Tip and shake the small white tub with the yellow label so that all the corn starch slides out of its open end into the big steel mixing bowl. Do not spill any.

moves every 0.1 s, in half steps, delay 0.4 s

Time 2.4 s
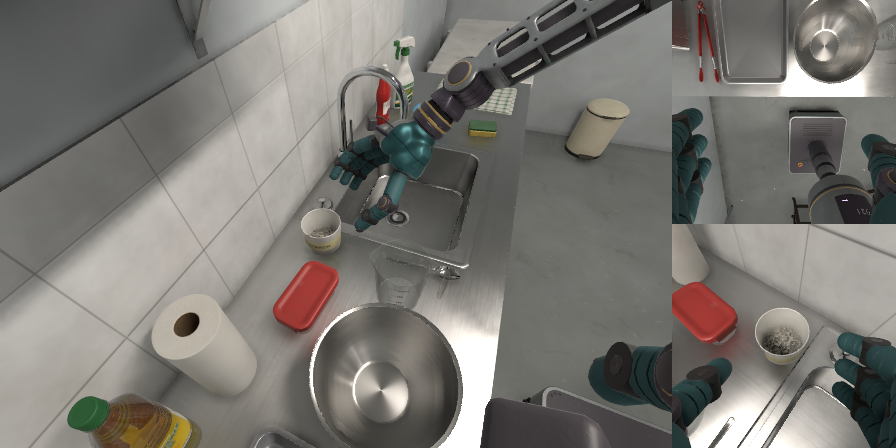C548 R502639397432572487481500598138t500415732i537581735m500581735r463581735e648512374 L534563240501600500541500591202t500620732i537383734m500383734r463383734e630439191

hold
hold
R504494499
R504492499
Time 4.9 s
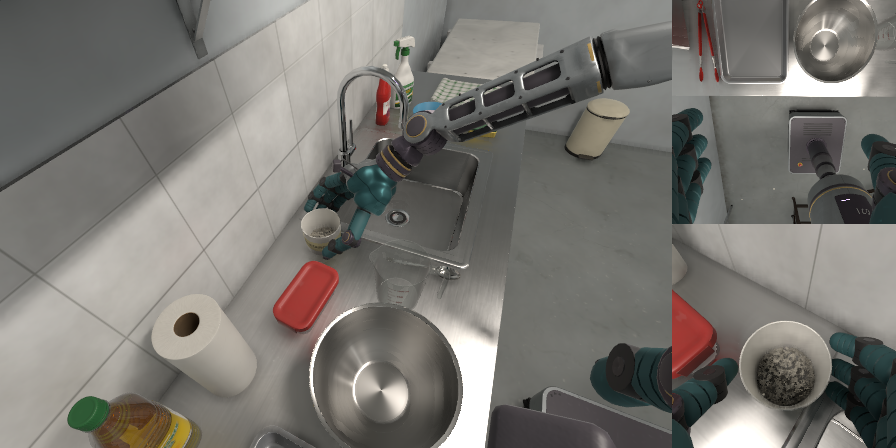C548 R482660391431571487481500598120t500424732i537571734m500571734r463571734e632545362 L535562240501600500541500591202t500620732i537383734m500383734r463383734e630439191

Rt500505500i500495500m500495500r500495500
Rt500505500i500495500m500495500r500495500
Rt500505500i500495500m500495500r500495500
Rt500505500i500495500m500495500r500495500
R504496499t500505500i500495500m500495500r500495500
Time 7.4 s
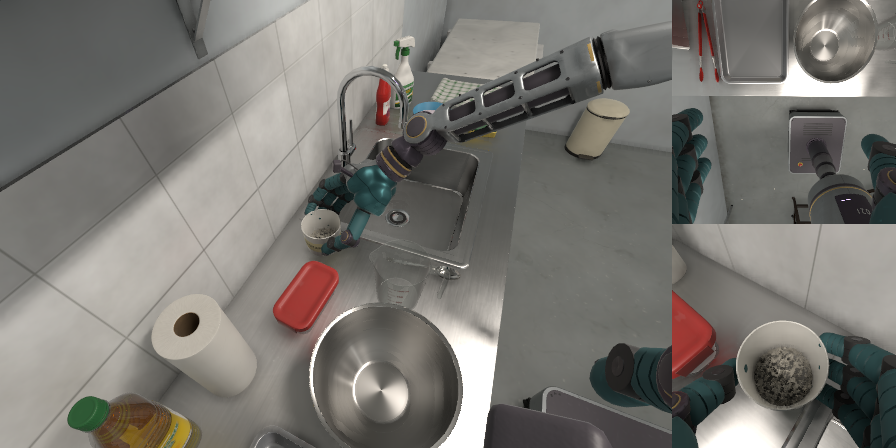C548 R482661391430571487482500598096t500436732i537556735m500560734r463552734e632545362 L534562240501600500541500591202t500620732i537383734m500383734r463383734e630439191

R511476501
R515456502
R520428504502498501500
R525414501505492503500
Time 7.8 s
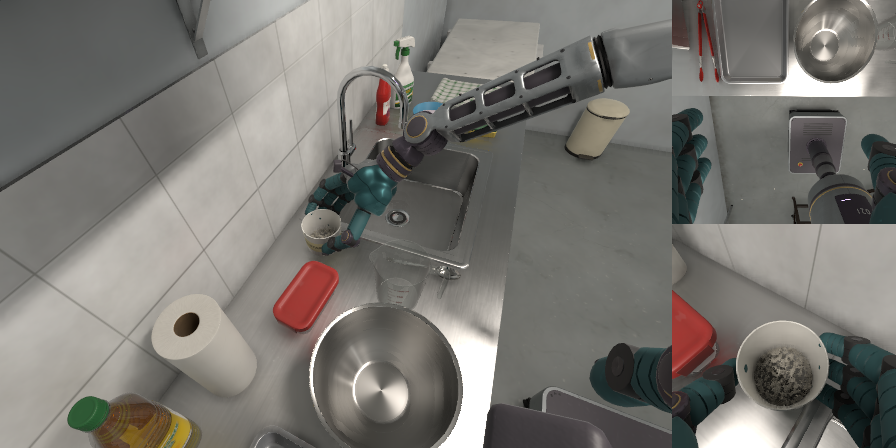C548 R482660391430571487482500598096t500436732i537556735m500560734r463552734e632544362 L534562240501600500541500591202t500620732i537383734m500383734r463383734e630439191

R527406492510488505500
R527408477513484509500
R524422449517480509500
R523436424521478513500
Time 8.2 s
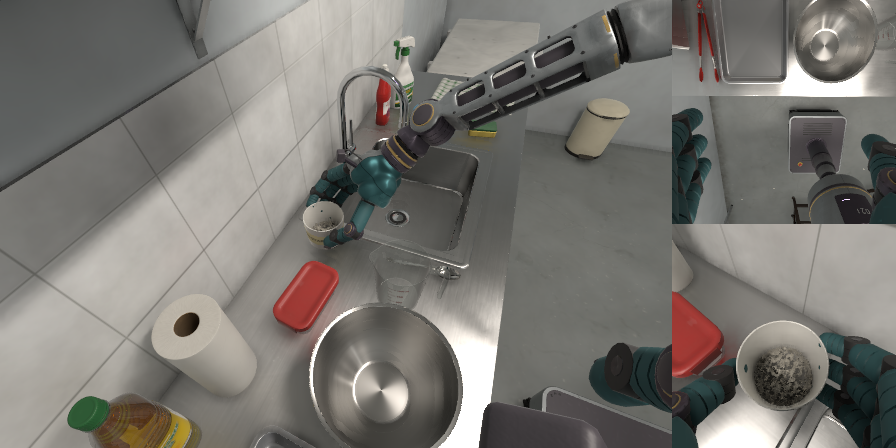C548 R484651392430570488481498598096t500436732i537556735m500559734r463552734e635535365 L534562240501600500541500591202t500620732i537383734m500383734r463383734e630439191

R519448402523476514500
R519456398523478514500
R516458395523478514500
R516462393523478514500
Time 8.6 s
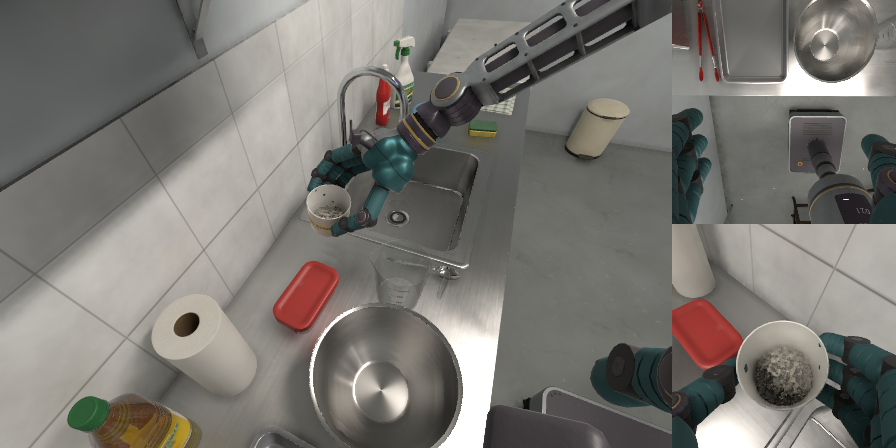C548 R489634385426566489471484594096t500436732i537556735m500560734r463552734e644516372 L535562240501600499541500591202t500620732i537383734m500383734r463383734e629439191

R515466391523478514500
R515468391523478514500
R513468392523478514500
R513470392525480513500e493512498
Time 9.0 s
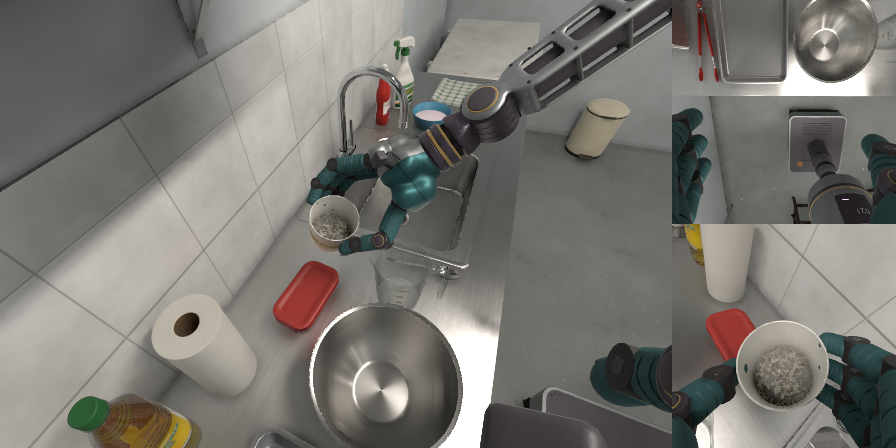C548 R492625365421561491462463585095t500436732i537556735m500559734r463552734e653509378 L535562240501600499541500591202t500620732i537383734m500383734r463383734e629439192

R513470390525482513500e484508490
R515470391527482513500e478502482
R512470396527484513500e471498473
R515474404524486511500e469492468
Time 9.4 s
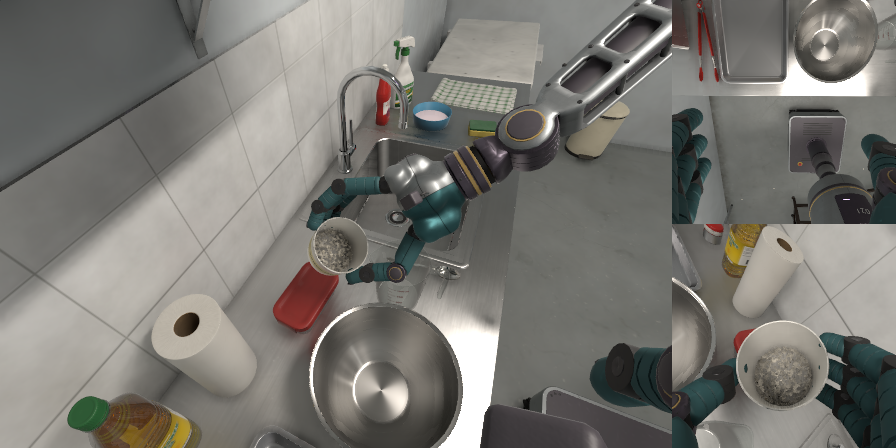C548 R495619343417554491455444570095t500436732i537556735m500559735r463552734e656509381 L534562240501600499541500591202t500620732i537383734m500383734r463383734e629439192

R510478422517488509500e472492471
R507482448512492507500e478494477
R505490475507496504500
hold
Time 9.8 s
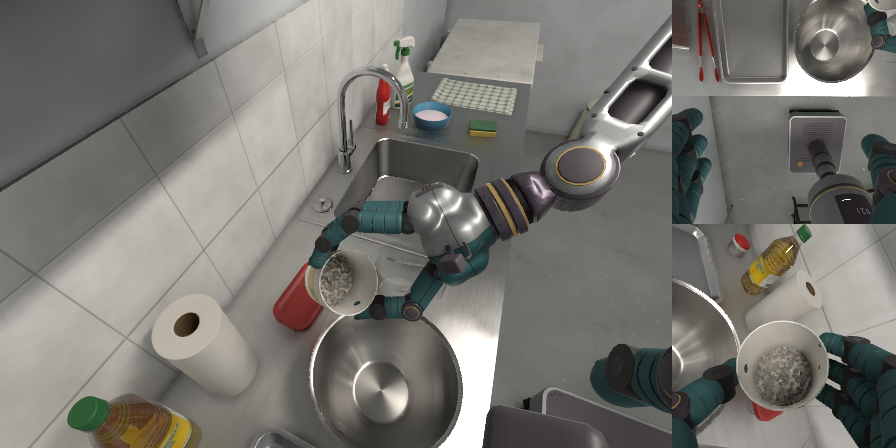C548 R497613321413548492455427551095t500436732i537556735m500559735r463552734e652508377 L535562240501600499541500591202t500620732i537383734m500383734r463383734e629439192

hold
R503496503498498499500
R504496501
hold
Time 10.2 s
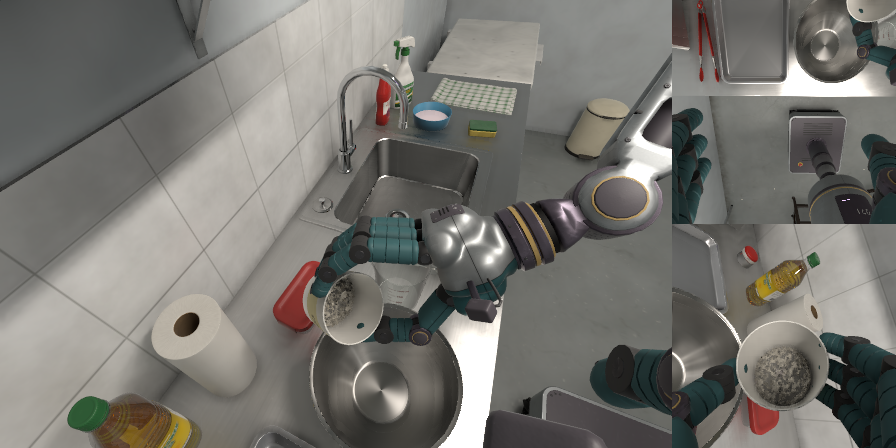C548 R498611311411545492456421543095t500436732i537556735m500559735r463552734e648506372 L534563240501600500541500591202t500620732i537383734m500383734r463383734e629439192

hold
hold
R502496501
R501496504
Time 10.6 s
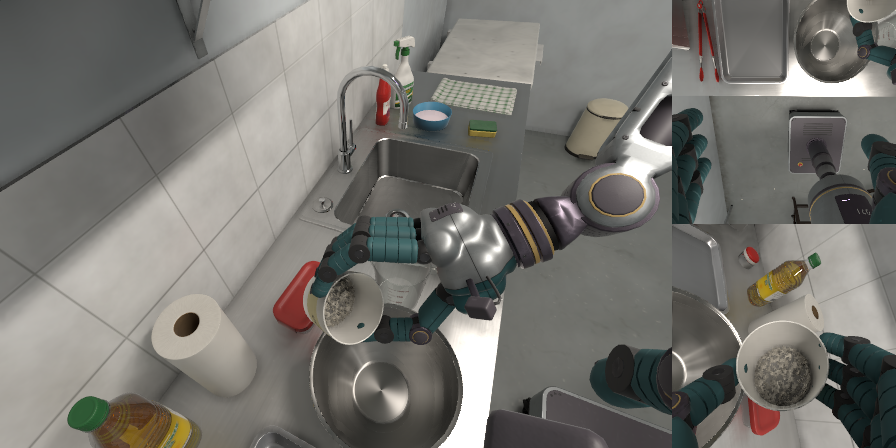C548 R498611311412546491455422543095t500436732i537556735m500559735r463552734e648505372 L534562240501600500541500591202t500620732i537383734m500383734r463383734e629439191

hold
hold
hold
R501496498508496506500
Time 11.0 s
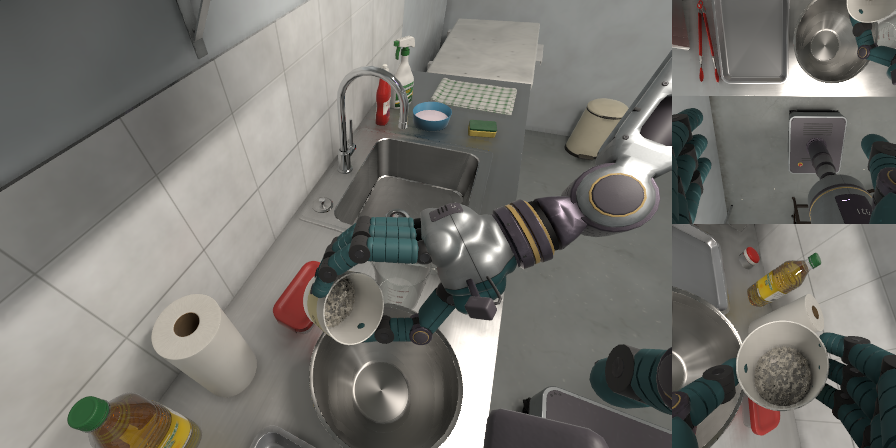C548 R498611311412546491455422543095t500436732i537556735m500559735r463552734e648505373 L534562240501600500541500591202t500620732i537383734m500383734r463383734e629439191

R501498498516494510500
R501500496523490514500
R500498494528488517500
R500500494531486518500
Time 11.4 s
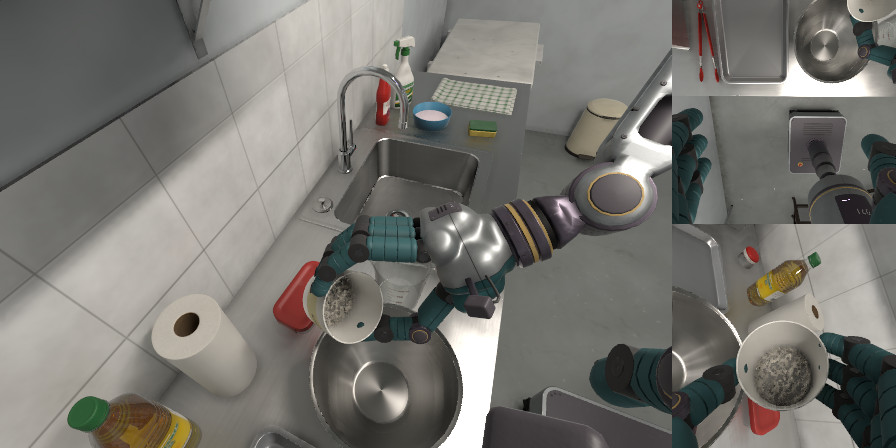C548 R498611312411546491455421543095t500436732i537556735m500559735r463552734e649506373 L534562240501600500541500591202t500620732i537383734m500383734r463383734e629439191

R502500491531488520500
R506500492531490520500
R507500489531490520500
R507500489532490517500e483528491
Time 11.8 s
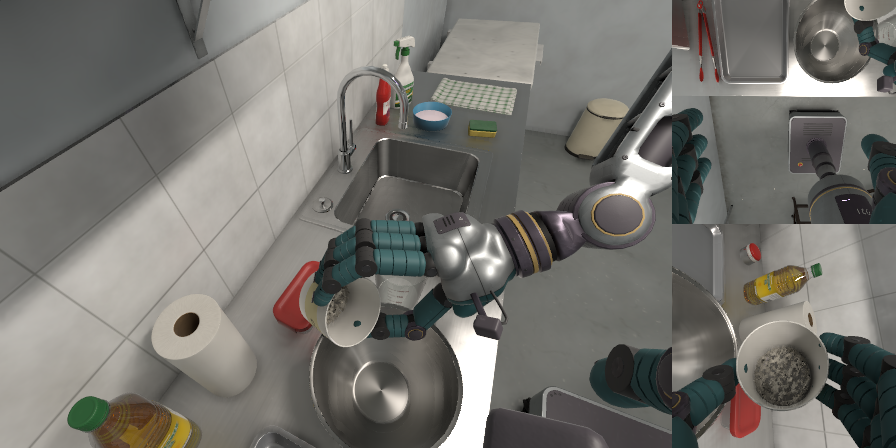C548 R497611310408538491461411524095t500436732i537556735m500559735r463552734e647509373 L534562240501600500541500591202t500620732i537383734m500383734r463383734e629439191

R507500488532492517500
R509498487533492519500
R512500486533494519500
R515502487532494517500
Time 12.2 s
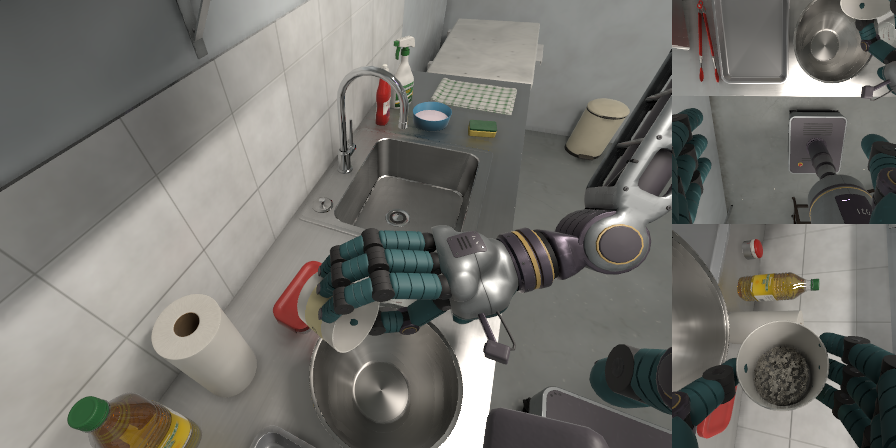C548 R498612308404527491473404499095t500436732i537556735m500559735r463552734e645513371 L534562240501600500541500591202t500620732i537383734m500383734r463383734e629439191

R514500485532496517500
R515498487534498517500
R516500485534498517500
R516498485534498517500
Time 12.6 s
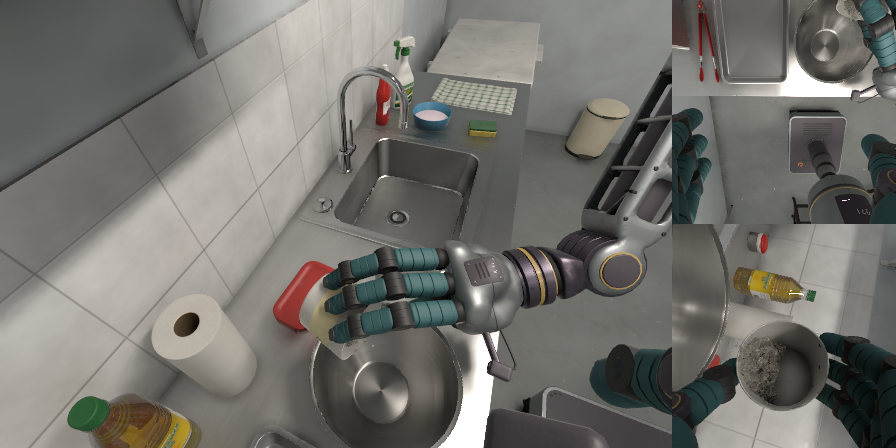C548 R499612305402517490486404474095t500436732i537556735m500559735r463552734e641517369 L534562240501600500541500591202t500620732i537383734m500383734r463383734e629439191

R517498487534498517500
R516492485536500514500e477514472
R518488484536502514500
R518484484535502512500
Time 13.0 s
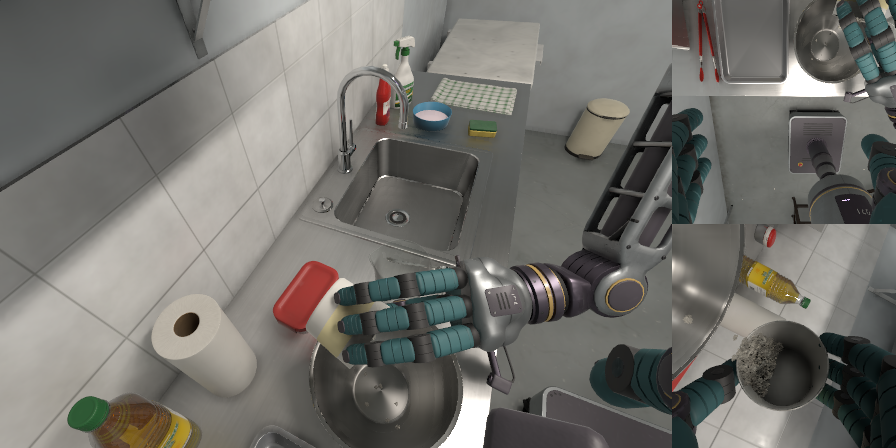C548 R502613302401508490498413451095t500436732i537556735m500559735r463552734e636518364 L534562240501600499541500591202t500620732i537383734m500383734r463383734e629439192

R519486486535502512500
R517484487537502512500
R517486487536502510500
R515484489536504510500
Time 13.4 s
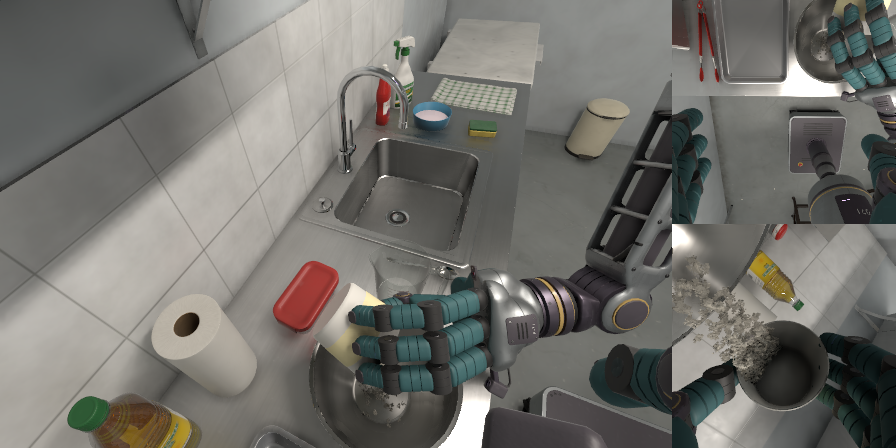C548 R505611299401500490507429430095t500436732i537556735m500559735r463552734e632520358 L534562240501600499541500591202t500620732i537383734m500383734r463383734e629439192

R515484489536504510500
R514486492532504509500
R507482496526504509500
R478460504514502506500
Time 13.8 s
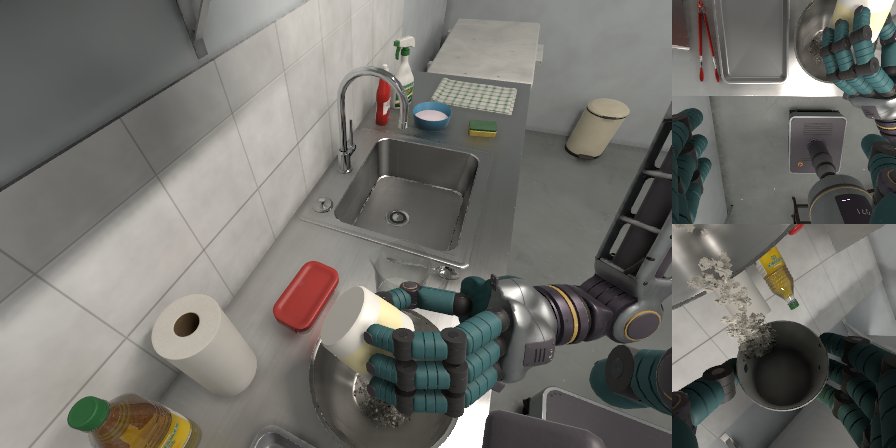C548 R508609296401495490512451413095t500436732i537556735m500559735r463552734e629517351 L534563240501600499541500591202t500620732i537383734m500383734r463383734e629439192

R459442508e507468496
R489478505500502500500e503496503
R534528496
R518512499
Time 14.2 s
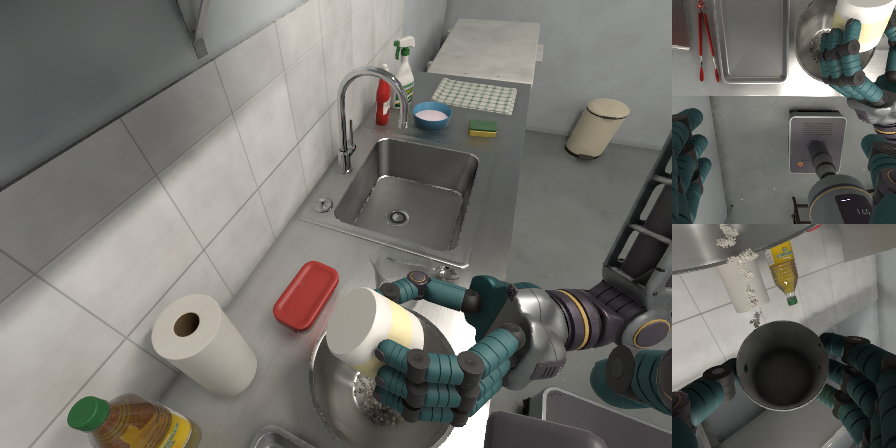C548 R510606295401491490512472405095t500436732i537556735m500559734r463552734e626514345 L534562240501600500541500591202t500620732i537383734m500383734r463383734e629439192

R475464508
R489480503
R532528495
R518512499
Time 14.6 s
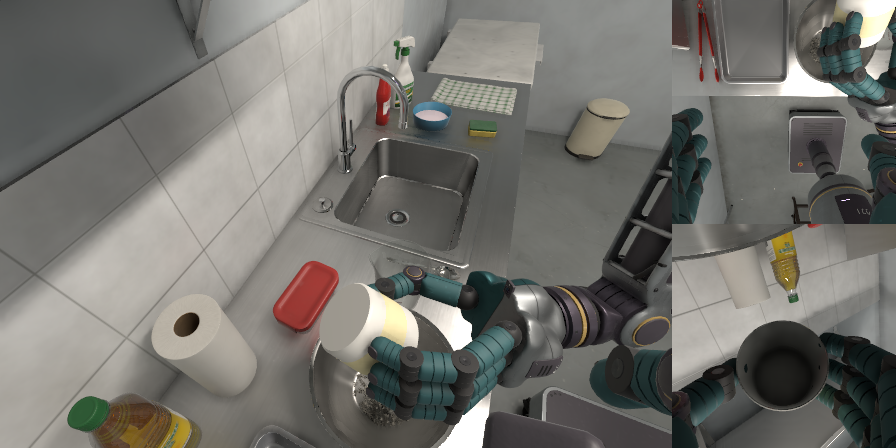C548 R509605295401492491511473404095t500436732i537556735m500559734r463552734e626512345 L534563240501600500541500591202t500620732i537383734m500383734r463383734e629439192

R475466508
R489480503
R536534493
R546544492
